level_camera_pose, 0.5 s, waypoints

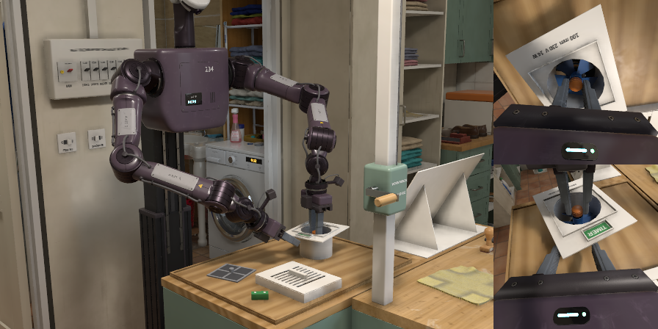R 118 577 1718, 71 57 40, 49 0 -87, 55. L 202 562 1755, -1 100 0, 42 0 -91, 23. Base. Camera 648, 0 20 98, 100 2 0
R529644679571557540549500413055 L551640689499600500542500409023 B500500500

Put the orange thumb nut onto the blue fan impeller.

L550642689500600499513499401000
